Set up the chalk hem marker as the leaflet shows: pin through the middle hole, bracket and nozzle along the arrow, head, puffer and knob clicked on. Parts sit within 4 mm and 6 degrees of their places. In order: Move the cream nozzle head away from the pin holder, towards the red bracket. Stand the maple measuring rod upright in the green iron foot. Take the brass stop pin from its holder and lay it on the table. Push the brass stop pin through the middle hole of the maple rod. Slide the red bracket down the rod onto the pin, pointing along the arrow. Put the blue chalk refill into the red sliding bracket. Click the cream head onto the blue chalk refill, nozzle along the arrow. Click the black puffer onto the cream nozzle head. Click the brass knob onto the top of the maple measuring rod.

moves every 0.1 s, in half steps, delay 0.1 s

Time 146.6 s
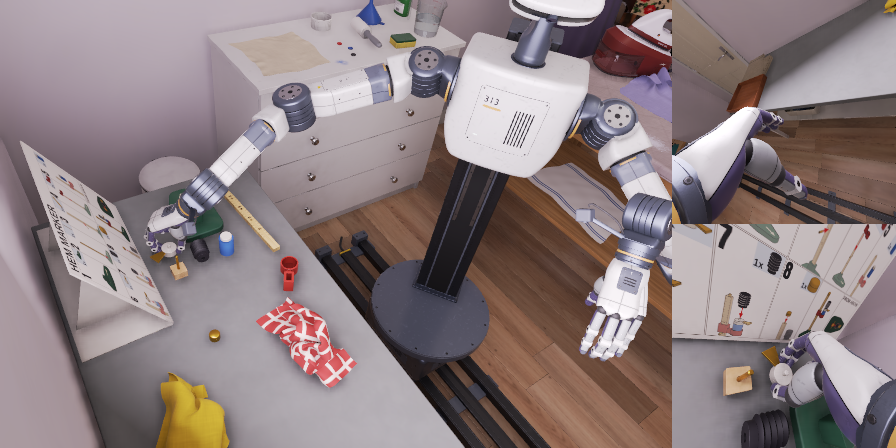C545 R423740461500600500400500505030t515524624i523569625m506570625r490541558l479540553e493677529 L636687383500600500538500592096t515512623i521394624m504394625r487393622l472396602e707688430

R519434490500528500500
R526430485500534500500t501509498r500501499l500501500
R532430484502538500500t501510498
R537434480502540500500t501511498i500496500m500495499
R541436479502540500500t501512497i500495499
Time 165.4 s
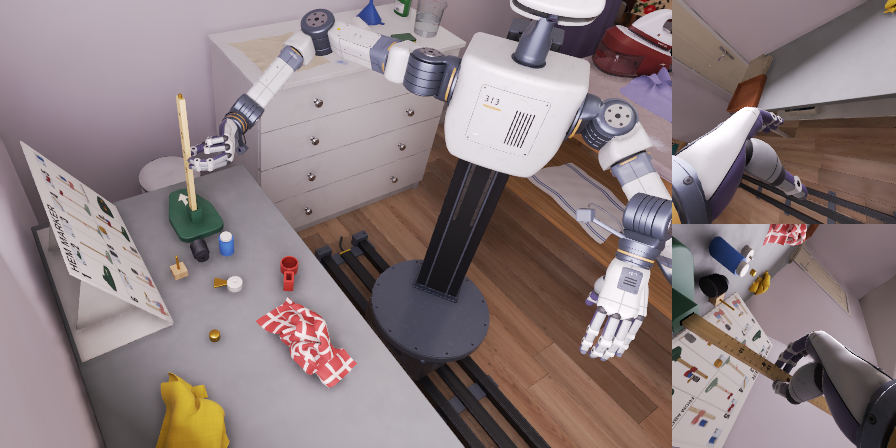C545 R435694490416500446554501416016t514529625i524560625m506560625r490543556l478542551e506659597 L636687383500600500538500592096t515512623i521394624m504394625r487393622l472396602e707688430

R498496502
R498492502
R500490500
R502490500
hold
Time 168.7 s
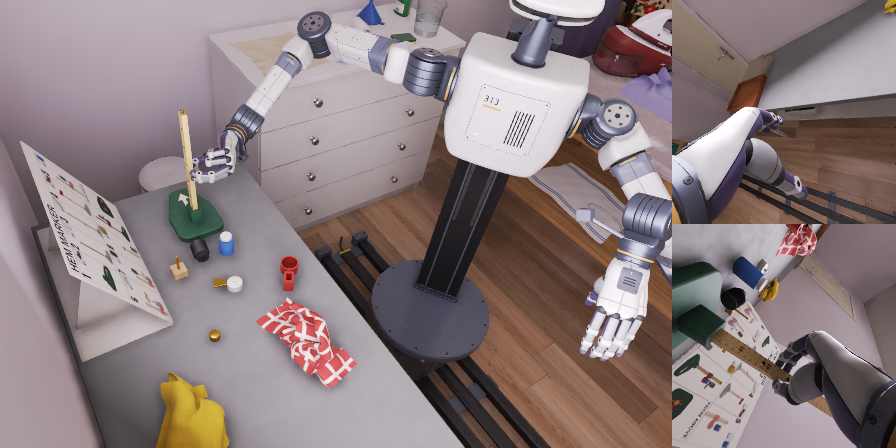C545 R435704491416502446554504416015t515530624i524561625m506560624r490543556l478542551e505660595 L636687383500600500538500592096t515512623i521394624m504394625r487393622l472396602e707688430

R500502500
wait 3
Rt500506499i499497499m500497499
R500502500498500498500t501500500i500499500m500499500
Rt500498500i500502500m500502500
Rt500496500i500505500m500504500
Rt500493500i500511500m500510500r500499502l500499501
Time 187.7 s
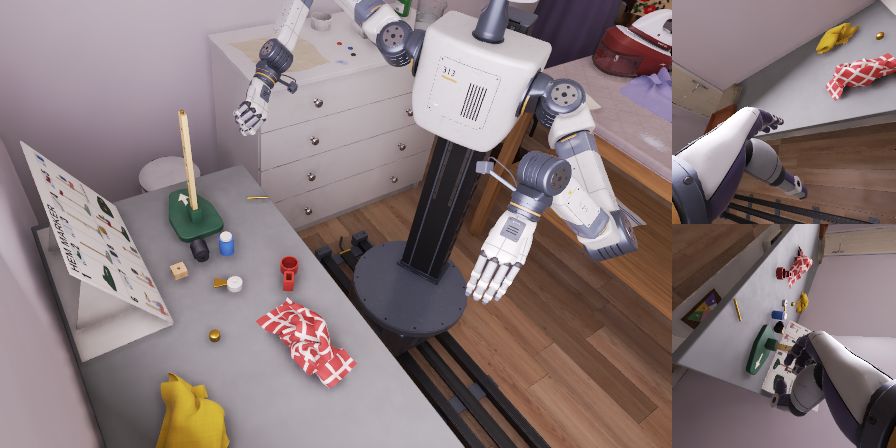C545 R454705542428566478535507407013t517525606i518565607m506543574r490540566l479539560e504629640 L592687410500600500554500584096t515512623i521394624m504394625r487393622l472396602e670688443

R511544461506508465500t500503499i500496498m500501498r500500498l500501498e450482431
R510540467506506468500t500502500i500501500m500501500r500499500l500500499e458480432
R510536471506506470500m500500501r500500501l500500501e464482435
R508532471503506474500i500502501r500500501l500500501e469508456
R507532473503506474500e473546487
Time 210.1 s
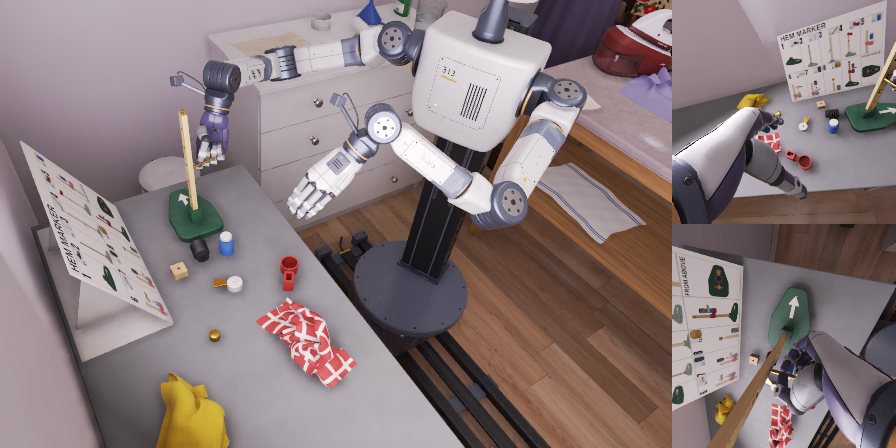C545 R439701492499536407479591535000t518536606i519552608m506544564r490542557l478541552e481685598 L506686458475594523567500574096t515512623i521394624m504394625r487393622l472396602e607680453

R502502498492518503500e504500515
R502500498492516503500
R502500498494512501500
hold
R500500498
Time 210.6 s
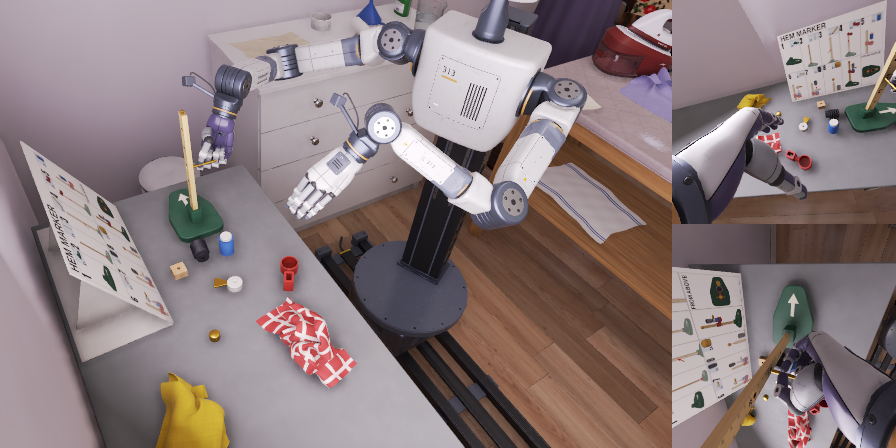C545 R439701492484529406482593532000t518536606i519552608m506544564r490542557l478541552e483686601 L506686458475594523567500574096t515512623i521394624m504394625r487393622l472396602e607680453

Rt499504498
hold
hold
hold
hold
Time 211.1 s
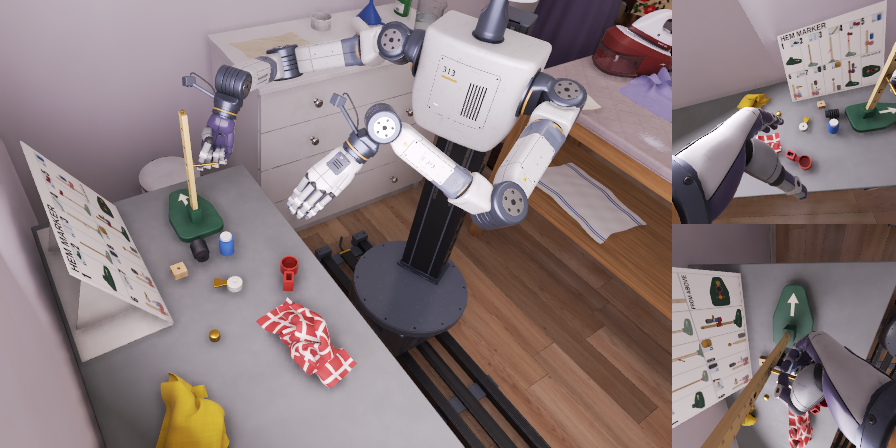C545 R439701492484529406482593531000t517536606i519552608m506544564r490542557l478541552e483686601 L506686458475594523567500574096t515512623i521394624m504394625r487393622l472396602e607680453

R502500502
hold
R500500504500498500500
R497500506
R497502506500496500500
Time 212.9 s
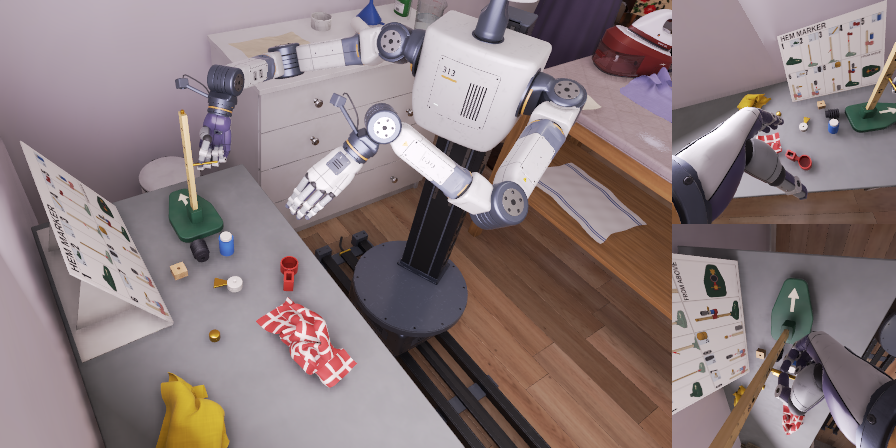C545 R439701493494521402486597522000t517536606i519552608m506544564r490542557l478541552e484686604 L506686458475594523567500574096t515512623i521394624m504394625r487393622l472396602e607680453

R500502500485490488500
R500502500485490490500
R500502500487490490500
R500500502487490488500
R498500502487490488500
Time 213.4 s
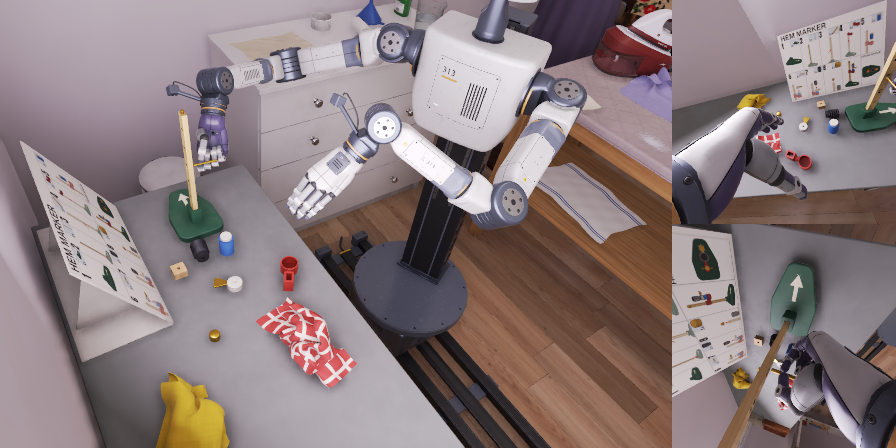C545 R440701493506509401495599509000t517536606i519552608m506544564r490542557l478541552e485690604 L506686458475594523567500574096t515512623i521394624m504394625r487393622l472396602e607680453

R498502500489490491500
R500502498491492493500t501504498
hold
hold
hold
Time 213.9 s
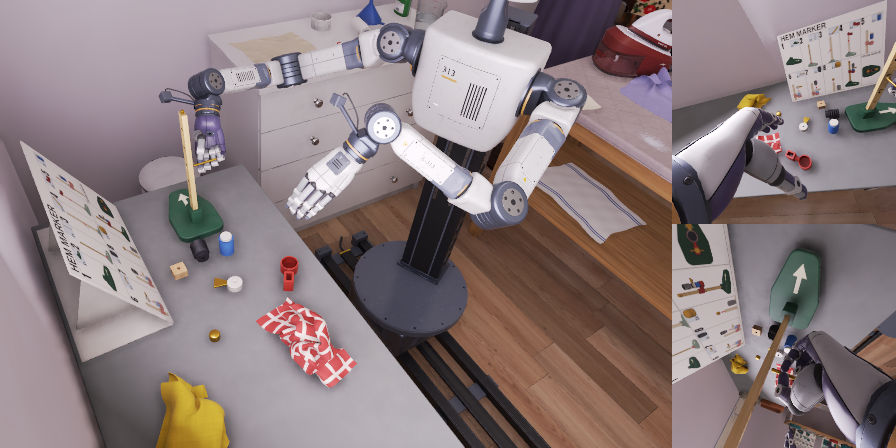C545 R440701493513500401502600500000t517537606i519552608m506544564r490542557l478541552e486693602 L505686458475594523567500574096t515512623i521394624m504394625r487393622l472396602e607680453

hold
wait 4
R498500498
R496500498
R495500495
R493500495
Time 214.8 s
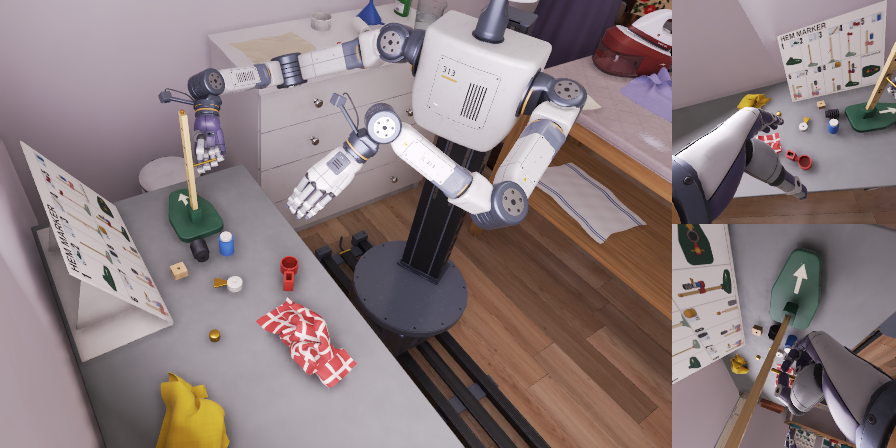C545 R439701492513500401502600500000t517536606i519552608m506544564r490542557l478541552e486693601 L506686458475594523567500574096t515512623i521394624m504394625r487393622l472396602e607680453

R491500493
R489500493
R491500493
R494500497
hold
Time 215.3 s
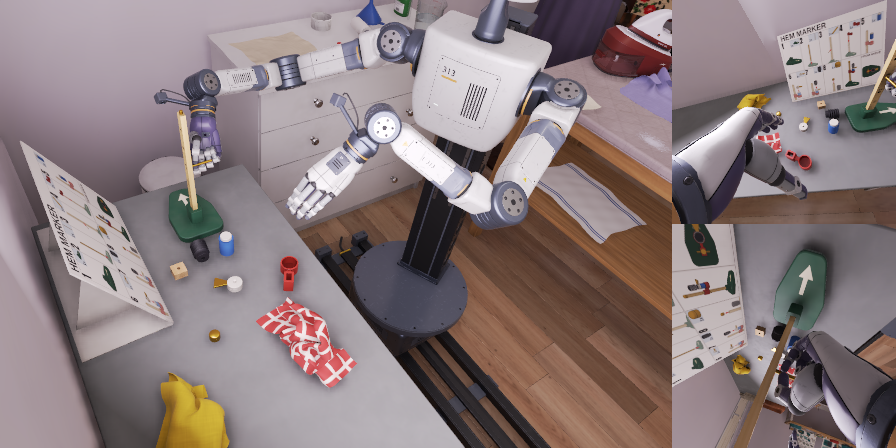C545 R437701491513500401502600500000t517536606i519552608m506544564r490542557l478541552e485693598 L506686458475594523567500574096t515512623i521394624m504394625r487393622l472396602e607680453

hold
hold
hold
R498500498
R496500498
R496500498
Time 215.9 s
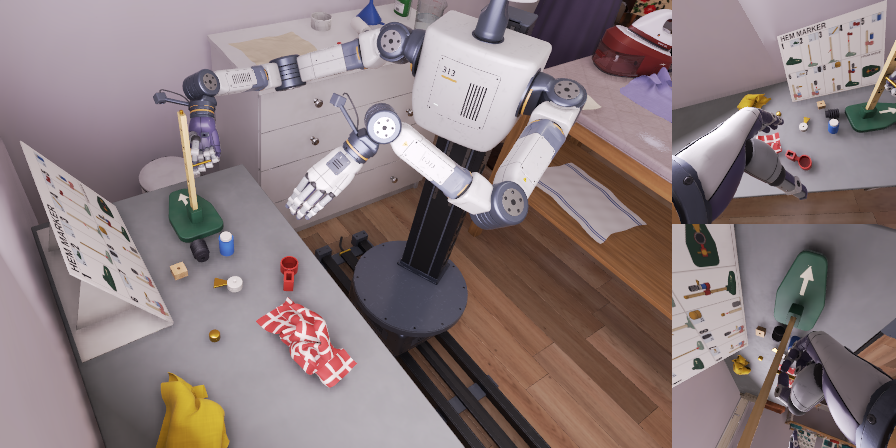C545 R437701491513500401502600500000t517536606i519552608m506544564r490542557l478541552e485693598 L506686458475594523567500574096t515512623i521394624m504394625r487393622l472396602e607680453

Rt501503499i500497498
Rt500501500i500499500
Rt500499500i500501500
Rt500497500i500503500
Rt500494500i500506500
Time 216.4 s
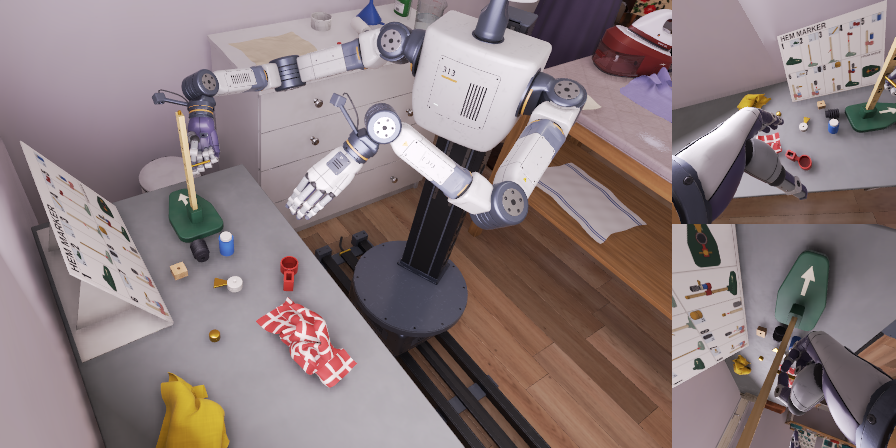C545 R436700490513500401502600500000t517536606i519553608m506544564r490542557l478541552e485693597 L506686458475594523567500574096t515512623i521394624m504394625r487393622l472396602e607680453

Rt500491501i499513500m500499504r500498503l500499503
Rt500494500i499510500m500500506r500498504l500499504
Rt500497500m500500506r500497504l500499503
Ri499502500m500500506r500500505
R502500500500496500500r500500504l501500502
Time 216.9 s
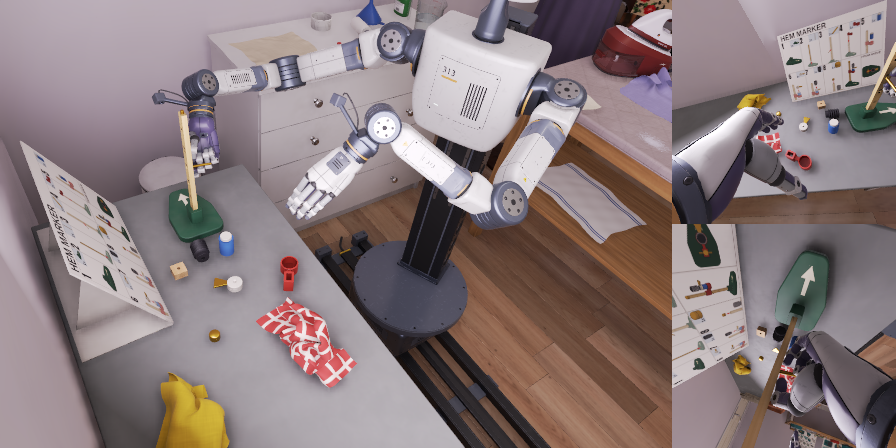C545 R436700490513500401502600500011t517528606i518565608m506544570r490540561l478540556e485693597 L506686458475594523567500574096t515512623i521394624m504394625r487393622l472396602e607680453

R504500502500492500500
R509500505500484500500m500500501r500500502
R513500508500476500500l500500502
R515502510500470502500
R517502512500466502500
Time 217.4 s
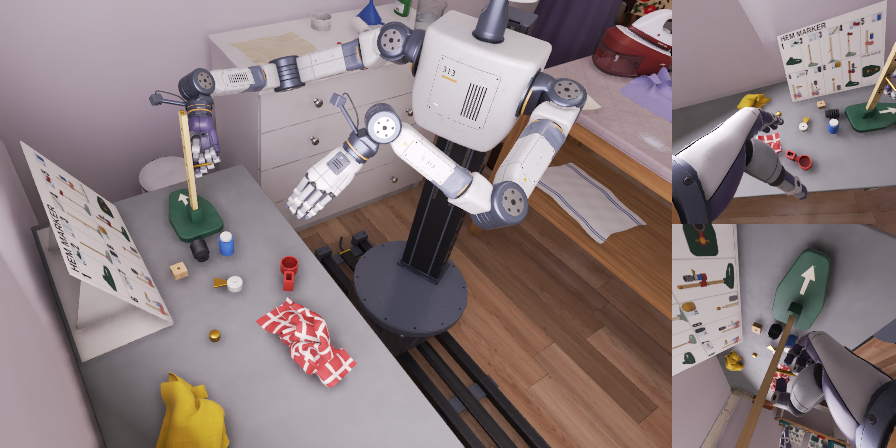C545 R438701491523500403502600500012t517528606i518566608m506543574r490540566l479539558e484692596 L506686458475594523567500574096t515512623i521394624m504394625r487393622l472396602e607680453

R517500512500466500500
R515500510500468500500
R513502506500472500500
R509502505500480500500
R506500503500488500500
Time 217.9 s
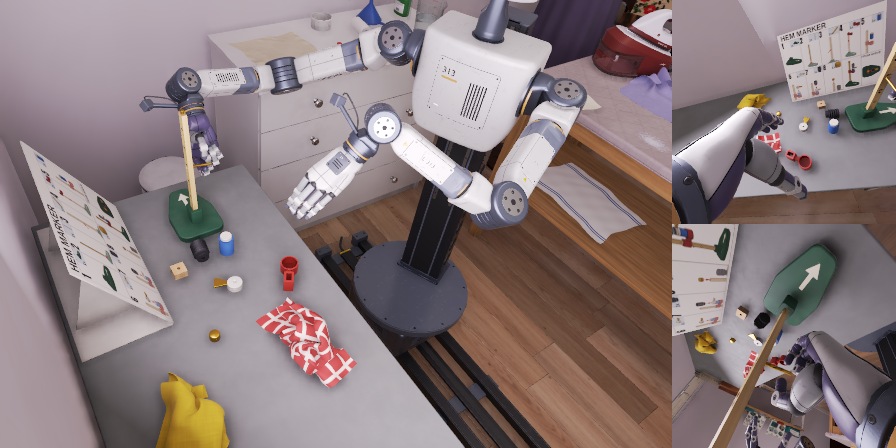C545 R443701494550500413501600500012t517528606i517566608m506543574r490540566l478539559e482691589 L506686458475594523567500574096t515512623i521394624m504394625r487393622l472396602e607680453

hold
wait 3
R500500502
R500500502502500500500t500505500i500495500
R500498502
R502498502500500500500i501494500
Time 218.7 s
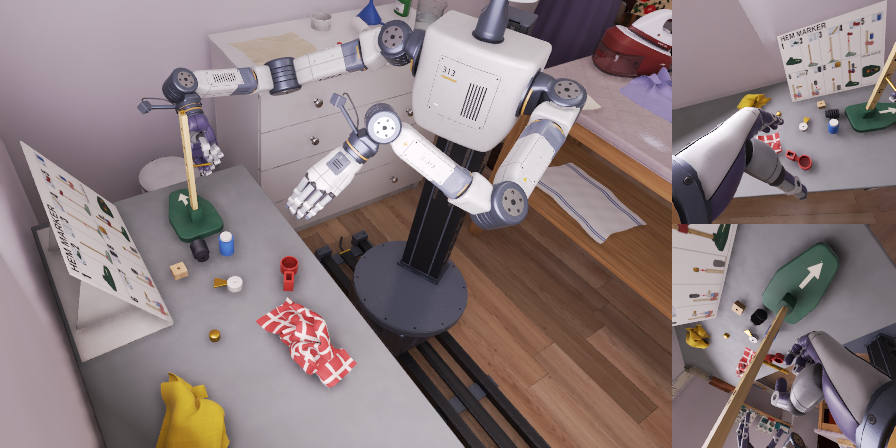C545 R444701495554500416501600501011t517529606i517565608m506543574r490540566l478539559e482690587 L506686458475594523567500574096t515512623i521394624m504394625r487393622l472396602e607680453

Rt500502500i501494500
Ri501494500
Rt500501500i500494500
Rt500503500i500494499
Rt500504500i500495499
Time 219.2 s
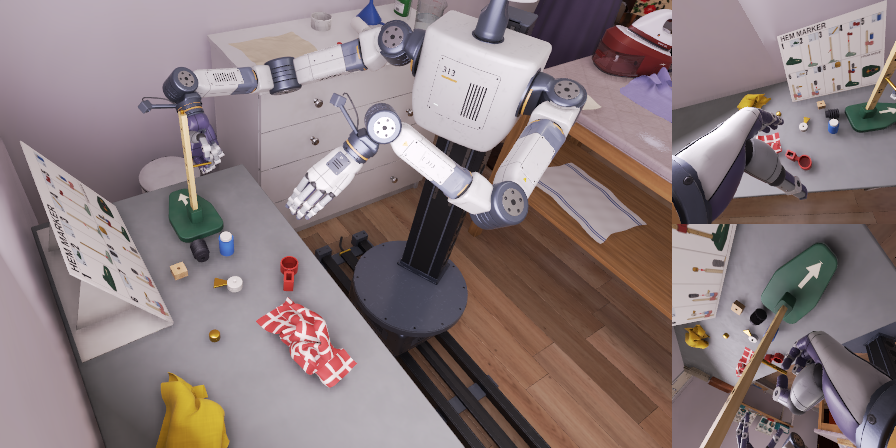C545 R444701496554500416501600501001t517533607i519556609m506543574r490540566l478539559e482690588 L506686458475594523567500574096t515512623i521394624m504394625r487393622l472396602e607680453

Rt500504500
Rt500503500i500498500
Rt500500498i500498498
Rt501502497i501495497m500500497r500500497l501500498
hold
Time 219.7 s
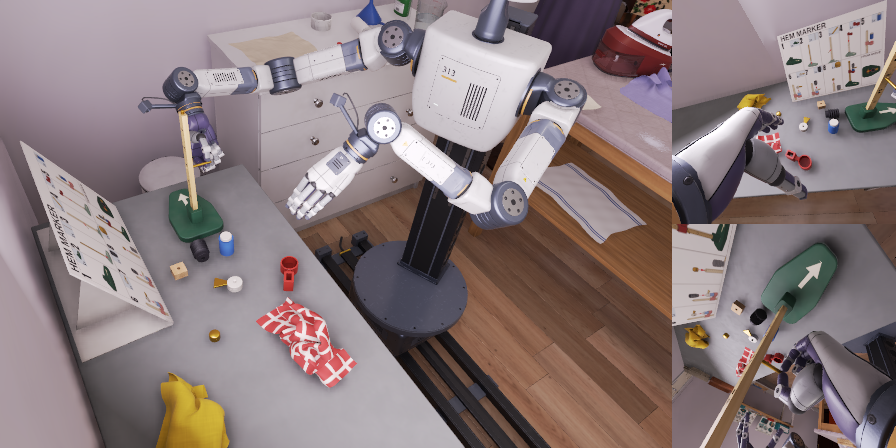C545 R444701496554500416501600501000t517536607i519553609m506543574r490540566l478539559e482690588 L506686458475594523567500574096t515512623i521394624m504394625r487393622l472396602e607680453

Rt501504498m500500497r500500497l501500497
Rt500505498m500500497r500500497
Rm500500497r500500497l500500498
R496500498m500500497r500500497l500500498
R494500497
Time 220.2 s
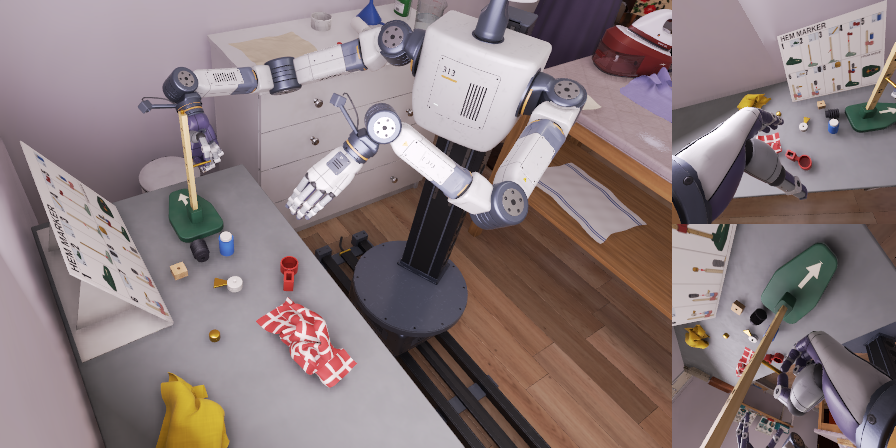C545 R444701496554500416501600501000t518535606i519552608m506544569r490540562l479540556e482690588 L506686458475594523567500574096t515512623i521394624m504394625r487393622l472396602e607680453

R491500495m500500497r500501498l500501498
R489500493
R487500490
R487500490m500501499r500501499l500501499
R487500490
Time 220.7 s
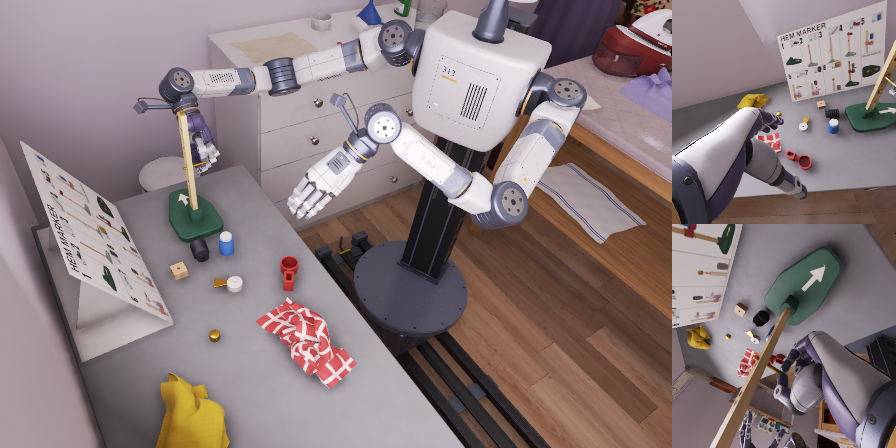C545 R442701494554500416501600501000t518535606i519552608m506544565r490541559l478541553e481689584 L506686458475594523567500574096t515512623i521394624m504394625r487393622l472396602e607680453

R489500493
R491500495r500501499
R493500495
hold
hold
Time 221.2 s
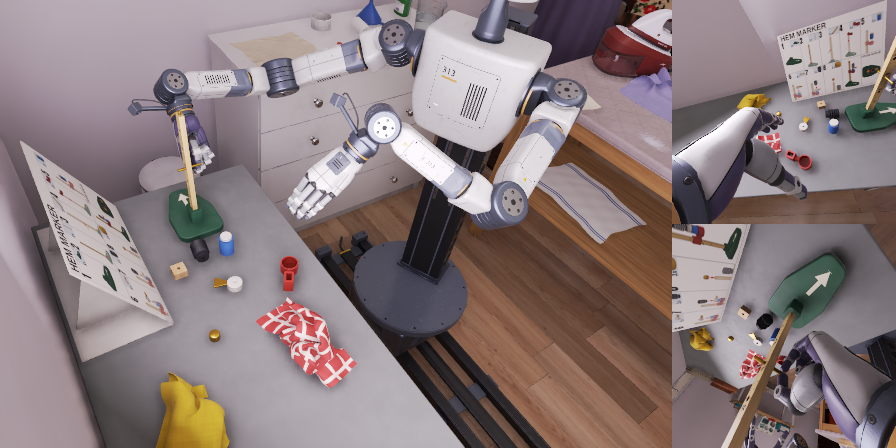C545 R439701492554500416501600501000t518535606i519552608m507545565r490542558l478541552e481687580 L506686458475594523567500574096t515512623i521394624m504394625r487393622l472396602e607680453

hold
hold
hold
R498500500
R496500498
R496500498
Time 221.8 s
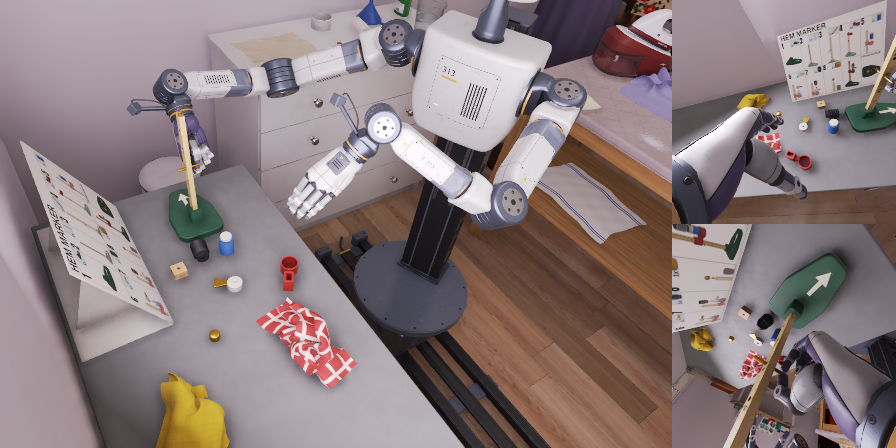C545 R439701492554500416501600501000t518535606i519552608m507545565r490542558l478541552e480687580 L506686458475594523567500574096t515512623i521394624m504394625r487393622l472396602e607680453

Rt500504498
R498500500t500501500i500499500
Rt500499500i500501500
Rt500496500i500503500
Rt500494500i499506500
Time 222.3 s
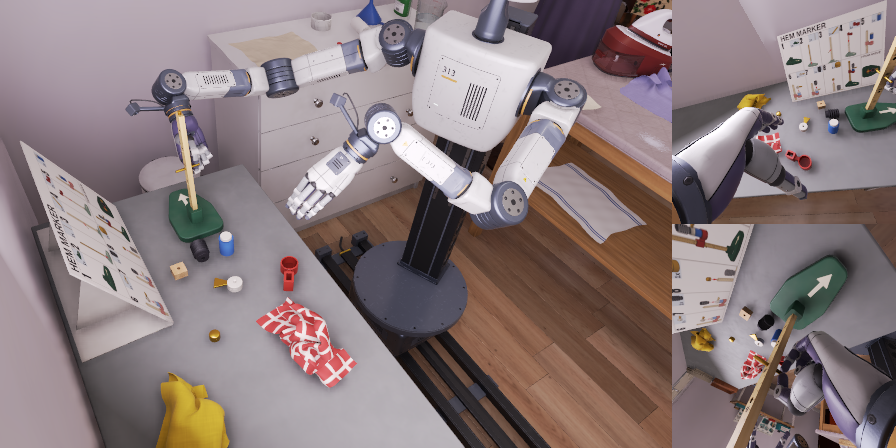C545 R438701492554500416501600501000t518535607i519552608m507545565r490542558l478541552e480687579 L506686458475594523567500574096t515512623i521394624m504394625r487393622l472396602e607680453

Rt500492500i498513500m500499503r500498503l500499502
Rt500496500m500498504r500497504l501497503
R504500502m500500506r500499506l501498504
R509500505m500500506
R517500510m500501505r500501503l500500502
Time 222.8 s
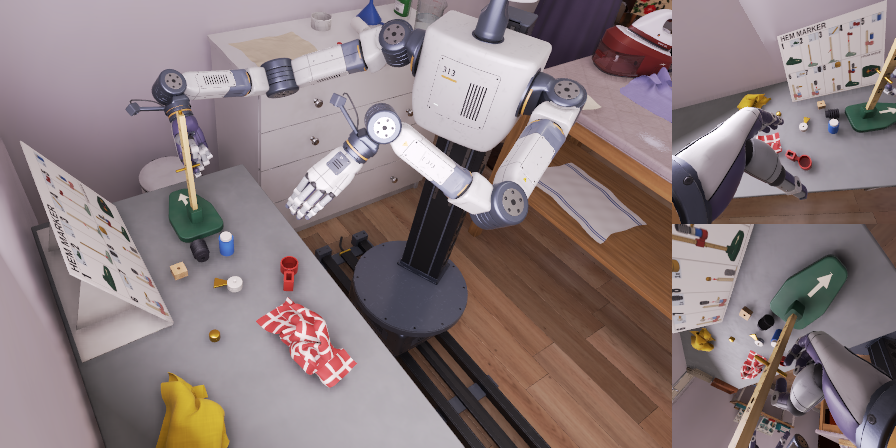C545 R438701492554500416501600501011t517528606i517565608m507543569r490539562l479539555e480687579 L506686458475594523567500574096t515512623i521394624m504394625r487393622l472396602e607680453

R522500515r500500502l500500502
R526500519r500500502
R526498517l500500502
R519498512
R511500507
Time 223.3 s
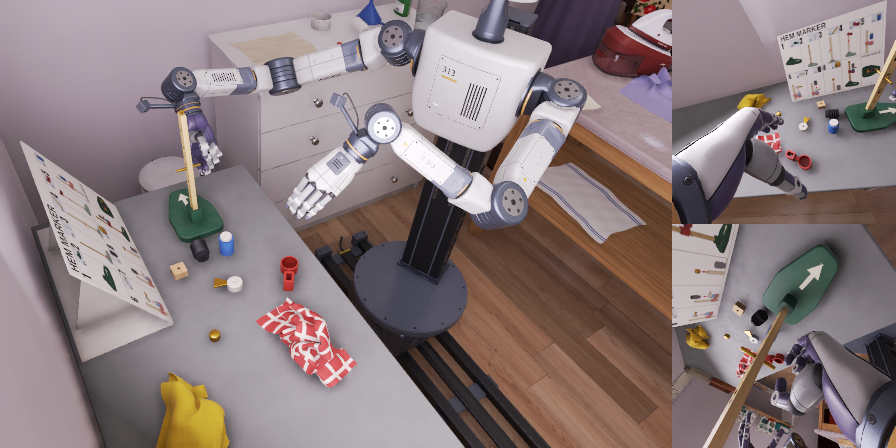C545 R443701495554500416501600501012t518528606i517566608m507544574r490540565l479539558e482690588 L506686458475594523567500574096t515512623i521394624m504394625r487393622l472396602e607680453

hold
hold
hold
Rt500500501i500501502m500500501
Rt500494509i499509511m499501511
Rt501479517i501523517m498509532
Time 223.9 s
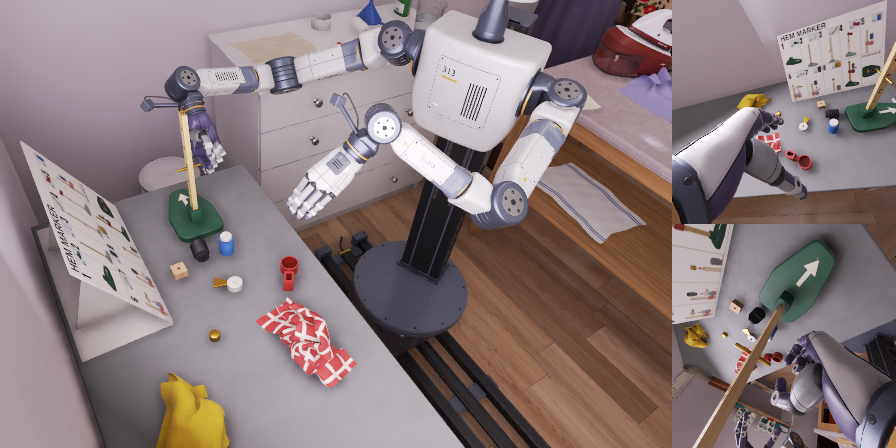C545 R445701496554500416501600501012t518528607i517566608m507544574r490540566l478539559e482690589 L506686458475594523567500574096t515512623i521394624m504394625r487393622l472396602e607680453

Rt501469516i505534513m499537547
Rt498468507i504527505m500559538
Ri505513500m502546518
Rt497490498i503505498m502528502
Rm501511499
